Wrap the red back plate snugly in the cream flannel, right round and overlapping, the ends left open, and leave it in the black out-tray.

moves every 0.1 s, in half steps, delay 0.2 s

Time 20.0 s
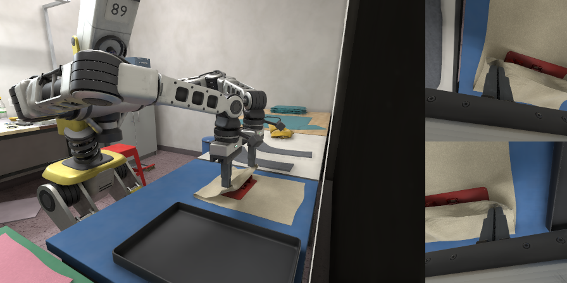C515 R511569388499600500456500410001e449497354 L535569426499600500455500411001e505499491

R508510497
hold
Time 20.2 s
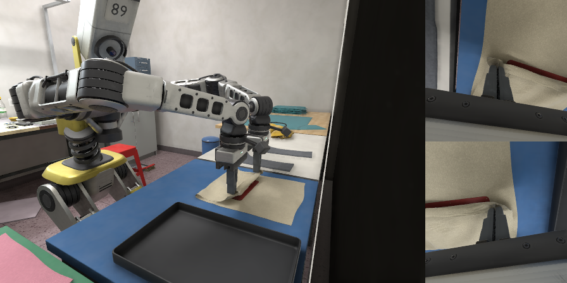C515 R514573387499600500456500410001e451501356 L538573423500600500455500411001e505503486

R500500500
R500500500500500500534 L502500500500500500533
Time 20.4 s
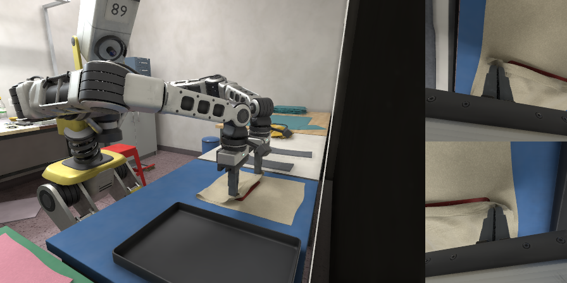C515 R514573387500600500456500410001e451502356 L538573423500600500455500411001e505504486

R500498500
R500496500 L500498500
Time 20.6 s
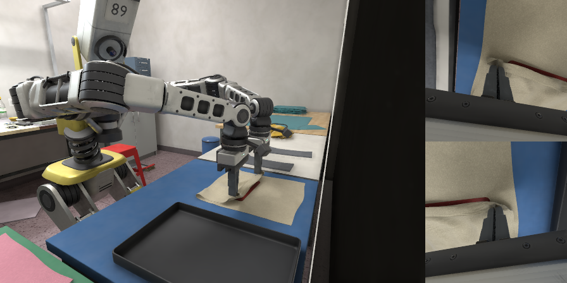C515 R514573387500600500456500410003e451502356 L538573424500600500455500411001e505503486

R500496500
R502494500 L502494500
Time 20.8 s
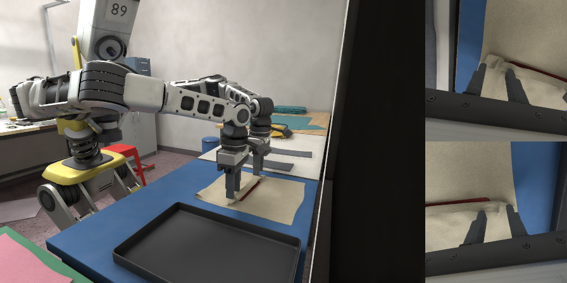C515 R514573387500600500456500410035e451501356 L538573423500600500455500411034e505503486

R513482493497500494500 L514482495497500494500
R528468483495500488500 L529468485495500488500
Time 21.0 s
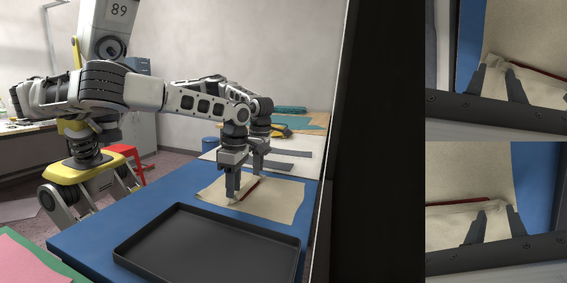C515 R514572387500600500456500410035e451501356 L538573424500600500455500411034e505503486

R551474467490500481500e501484508 L550474475490500479500
R570490454487500473500e505492512 L569490465485500469500
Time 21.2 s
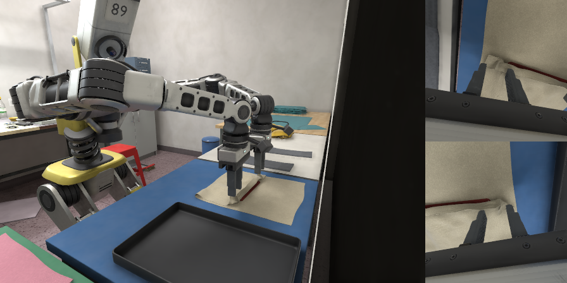C515 R517569385504600498456500410035e451500356 L541569422504600498455500411034e505502485

R581500449485500467500 L580500461482500466500
R581502447485500467500 L580500459482500466500
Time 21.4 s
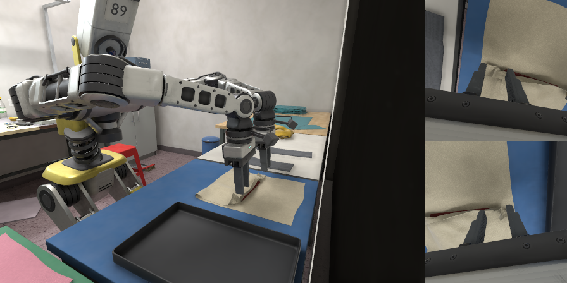C515 R522568381510599495456500410035e451499357 L546568420511599494455500411034e505501485

R581502449483500468500 L580500459482500466500
R579502449483500468500 L578504462482500466500
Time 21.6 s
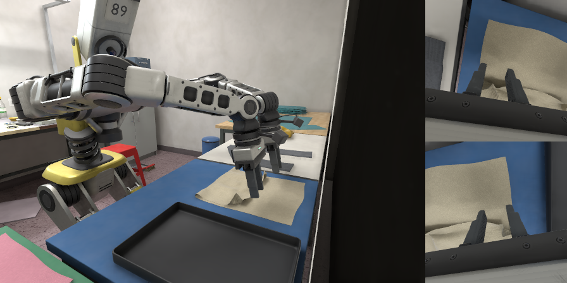C515 R533568375525596488456500410035e452500359 L557568414527595487456500410034e504503482

R566522459487500473500 L565522469485500469500
R549546469490500479500 L548544477490500477500
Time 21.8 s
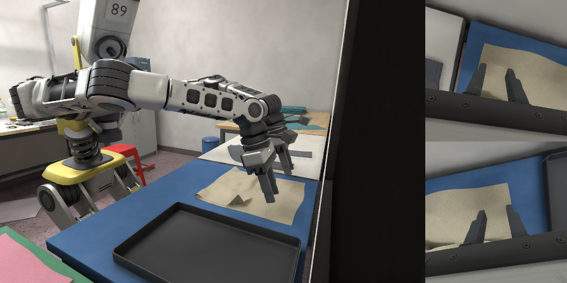C515 R541568369536592482456500410035e454502361 L565568410538590481456500410034e504505479

R528552483 L527552485495500486500
R510542495 L509544493
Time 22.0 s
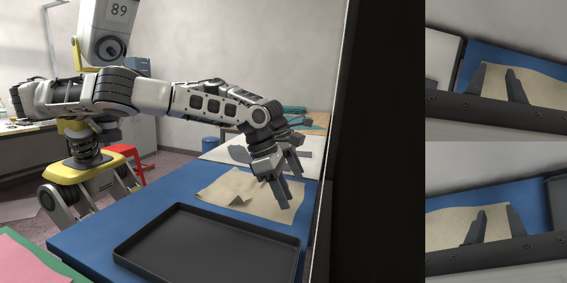C515 R546570366541589479456500410035e454504362 L570570408544587478455500410034e504507478

R500524498500500498500 L500524500
R500510500
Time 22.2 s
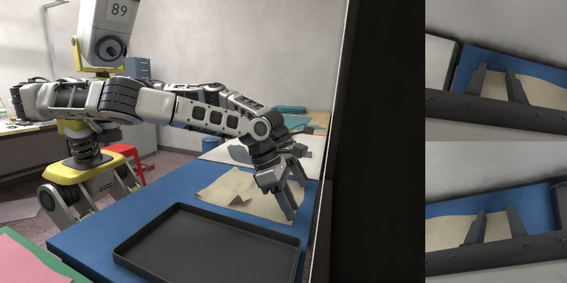C515 R548576365544587478456500410035e455508364 L572576407548585477455500410034e503511476

hold
L500508502500500502500
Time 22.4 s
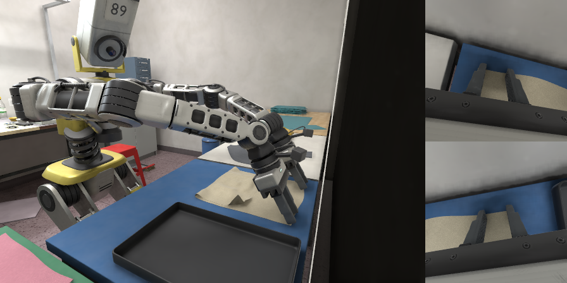C515 R548577365545587478456500410035e456510364 L572577407548584476455500410034e503512475

hold
hold
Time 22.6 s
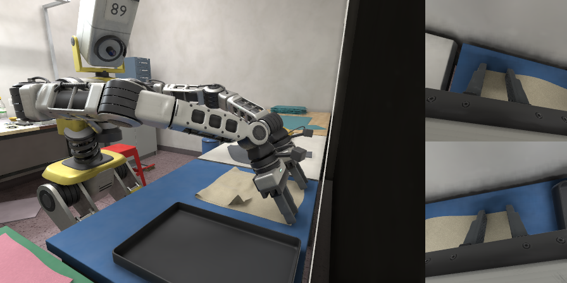C515 R548577365545587478456500410035e456510364 L572577407548584476455500410034e503512475

R502508504500500502490 L498508498502500502465
R505508508500500502490 L495508494
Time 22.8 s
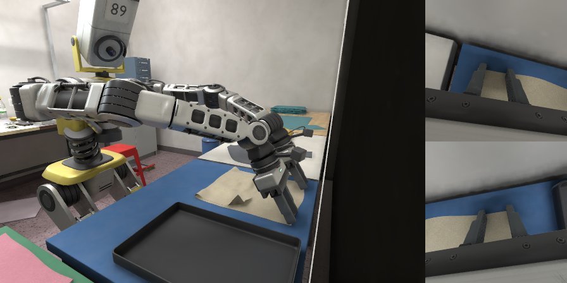C515 R548577365545586478456500410035e456510364 L572577407548584476455500410034e503513475

R507508511500500502490 L491508487
R508508517502500500490 L491508487
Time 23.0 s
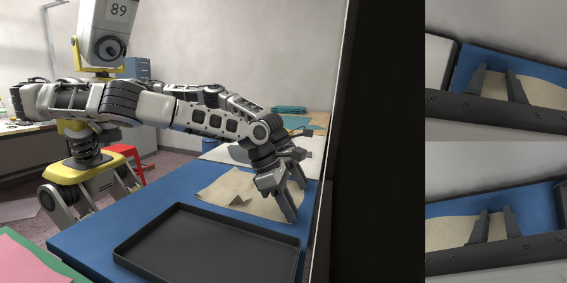C515 R549577365545587478456500410025e456510365 L571577406548584476455500411005e503513475

R508508515502500500492 L490508485
R505508514500500502493 L491508487
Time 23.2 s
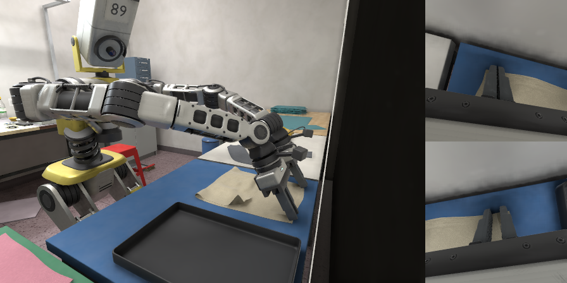C515 R549577366545587477456500410015e456510366 L571577406548584477456501410001e503513474

R503508508500500502495
hold
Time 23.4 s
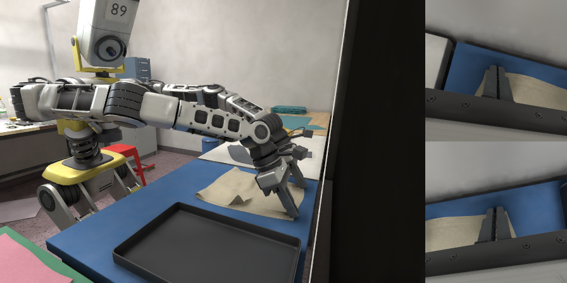C515 R550577367545587478456500410005e457511367 L571577405548584477456501410001e502513473

hold
hold
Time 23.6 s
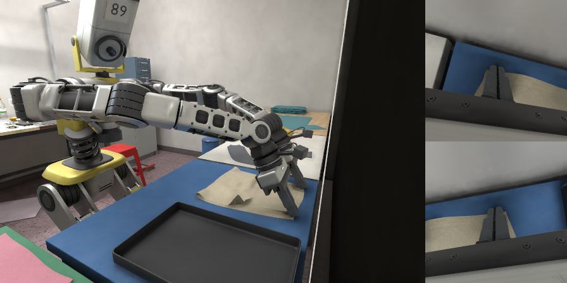C515 R550577368545587477455500411002e457511368 L570577404548584477456501410001e502513473

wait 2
R485484512 L482484504
R470458521502500504500 L469458513501500506500e510450533
R450436525503500506500 L457436529503500506500
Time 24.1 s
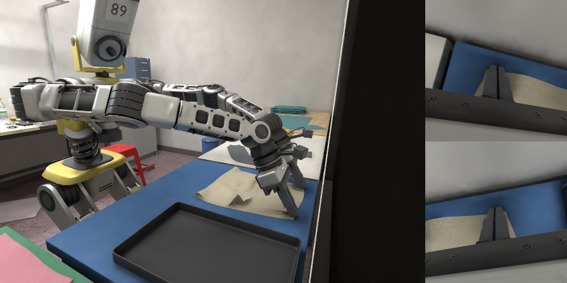C515 R550577368545587477455500411002e457511368 L570577404548584477456501410001e502513473

R435436535503500508500 L442436538503500508500
R424446542503500508500 L430448546505500510500
